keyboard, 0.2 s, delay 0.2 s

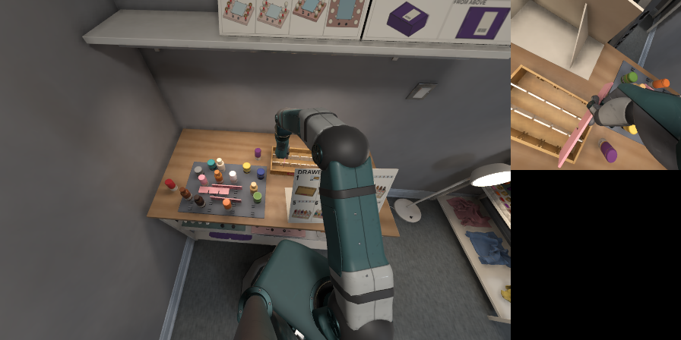R 140 679 531, 19 81 55, -24 58 -78, 0, tips 40 73 97, 20 42 117, 6 40 64. Base. Head 35 58. Camera 850, 0 85 53, 100 0 0

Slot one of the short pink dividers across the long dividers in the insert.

> f32 w21 q3
